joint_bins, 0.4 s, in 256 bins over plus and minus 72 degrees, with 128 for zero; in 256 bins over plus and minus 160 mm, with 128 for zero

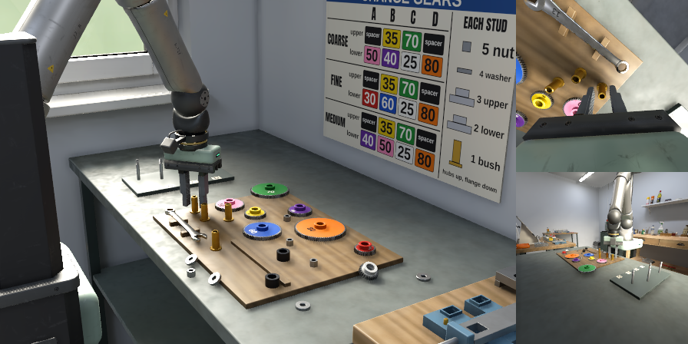R joints 64 33 4 114 -5 33 -9, 266 -407 36, -1 0 -100, 74 67 0, 28. Torso joints 512. Base. Camera -875 54 506, 84 -45 -32, -48 -88 -1

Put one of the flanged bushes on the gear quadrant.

128 128 128 128 128 128 129 0 128 128 128 128
